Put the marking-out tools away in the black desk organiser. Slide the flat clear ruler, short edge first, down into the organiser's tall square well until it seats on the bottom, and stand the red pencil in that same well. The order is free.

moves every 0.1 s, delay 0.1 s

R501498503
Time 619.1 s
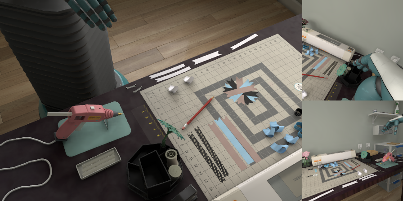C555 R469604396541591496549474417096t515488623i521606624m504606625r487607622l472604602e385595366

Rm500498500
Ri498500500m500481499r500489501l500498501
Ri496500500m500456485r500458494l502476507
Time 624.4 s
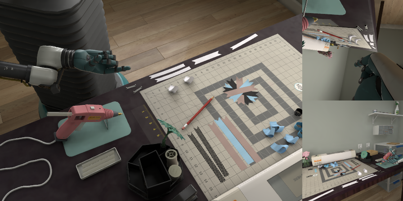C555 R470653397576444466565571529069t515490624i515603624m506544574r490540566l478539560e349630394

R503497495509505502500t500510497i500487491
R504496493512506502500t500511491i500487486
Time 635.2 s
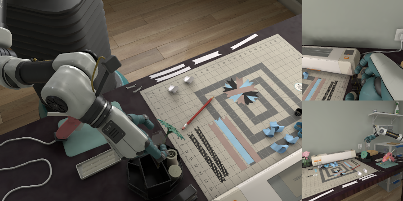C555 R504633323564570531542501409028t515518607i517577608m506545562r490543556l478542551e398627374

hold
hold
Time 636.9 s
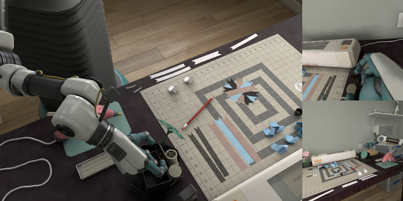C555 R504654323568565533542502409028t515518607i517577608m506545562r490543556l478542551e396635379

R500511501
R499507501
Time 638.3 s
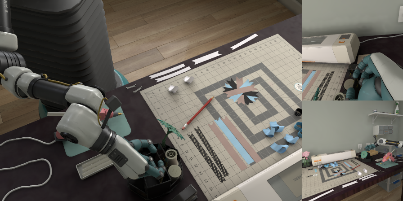C555 R504660323568565533542502409011t517528606i518564608m506543574r490540565l479539559e397637381

Rt500504500i500495500
Rt500504500i501495500
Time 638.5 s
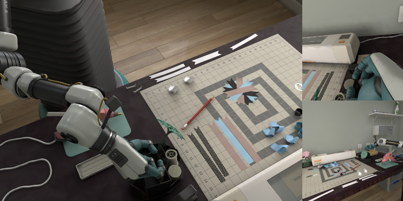C555 R504660323568565533542502409007t517530606i518561608m506544574r490540566l479539560e397637381

Ri500495500
Rt500503500i501495500
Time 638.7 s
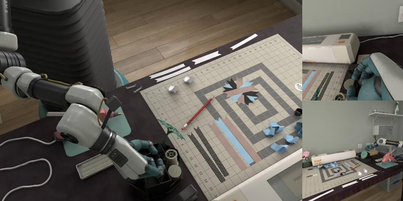C555 R504660323568565533542502409004t517532606i518559608m506544574r490540566l479539560e397637381

Rt500503500i500495500
Rt500503500i501495500
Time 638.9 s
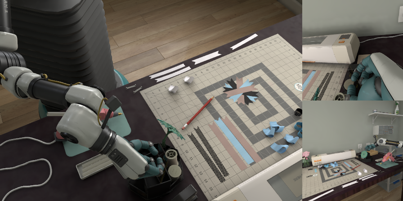C555 R504660323568565533542502409001t517534606i519556608m506544574r490540566l479539560e397637381

Rt500503500i500496500
Rt500498500i499504500
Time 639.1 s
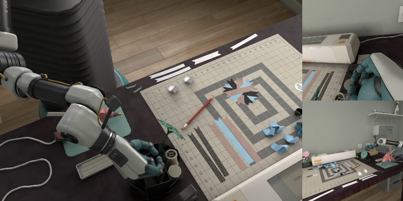C555 R504660323568565533542502409000t517535606i519553608m506544574r490540566l479539560e397637381

R498497501t500492500i498513499
R496496500
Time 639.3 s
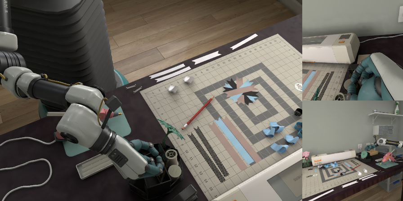C555 R504660323568565533542502409000t517535606i519555608m506544574r490540566l479539560e397637381

R493495499i499508500
R491493498
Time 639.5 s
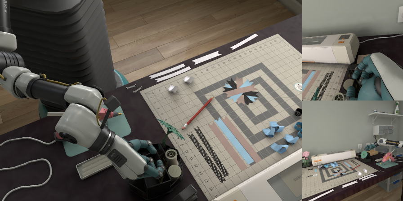C555 R504659323568565533542502409010t517529606i518564607m506544574r490540566l479539560e396637380

R492489497499500501500
R495483497498499502500
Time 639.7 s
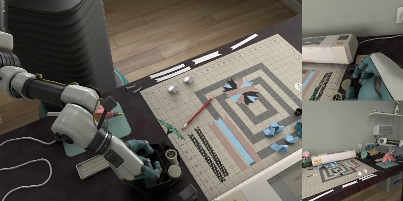C555 R502658322568565533542502409011t517528606i517565608m506544574r490540566l479539560e394635379

R502474501495498505500
R508467506491497508500
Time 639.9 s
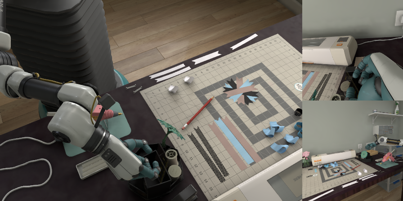C555 R501655321567567532543501409011t518528606i517565608m506544574r490540566l479539560e393633378

R520469518488495512500
R530478531485493515500
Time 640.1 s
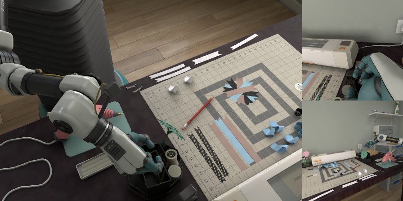C555 R503648322562574528545497411011t517528606i517565608m506544574r490540566l479539560e396633378

R538491540486493515500
R540503544487493513500
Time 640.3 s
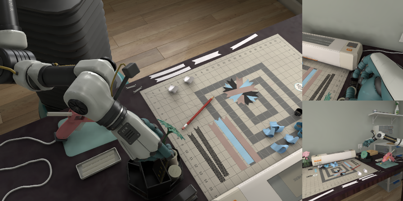C555 R510645329552582523550493414011t517528606i517565608m506544574r490540566l479539560e406636381

R539512545490494511500
R536517543491495510500
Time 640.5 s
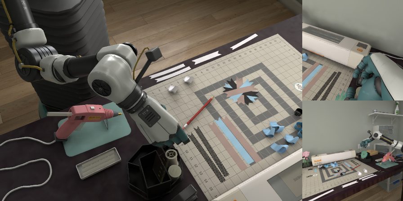C555 R520648340541589517556490417011t517528606i517565608m506544574r490540566l479539560e424643392

R534521542492496511500
R534525541492496511500
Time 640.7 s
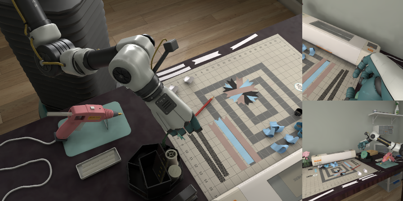C555 R525652346536592514558490419011t517528606i517565608m506544574r490540566l479539560e429644397

R533528540492496512500
R531532540492496513500
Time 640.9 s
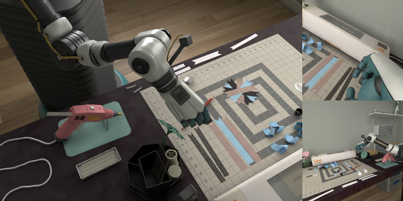C555 R533659356526596509562491422011t517528606i517565608m506544574r490540566l479539560e442646411

R528534540491495514500
R525534540491495514500
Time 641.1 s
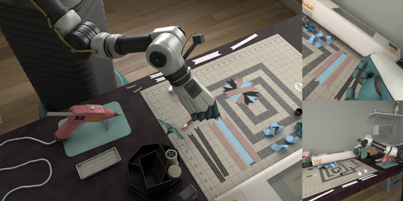C555 R538665362519598506564492424011t517528606i517565608m506544574r490540566l479539560e446646415

R523533541491495513500
R520532541492495513500
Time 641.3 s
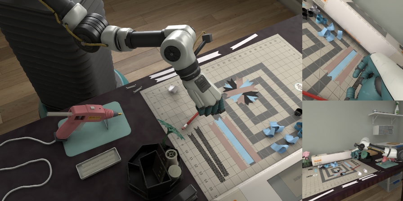C555 R542672370508600500568494427011t517528606i517565608m506544574r490540566l479539560e452645423

R515526538494495511500
R511520533496496508500
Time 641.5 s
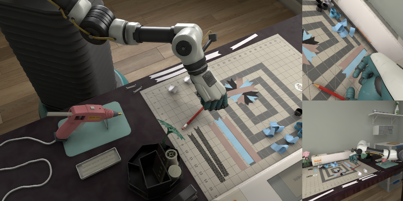C555 R547680380497600494572498430011t517528606i517565608m506544574r490540566l479539560e458642433

R508514526497497505500
R505510519498498504500
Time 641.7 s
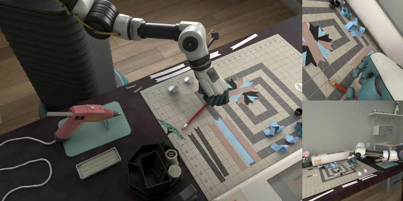C555 R548683384494600492573499432011t517528606i517565608m506544574r490540566l479539560e459641435

R502505510
hold
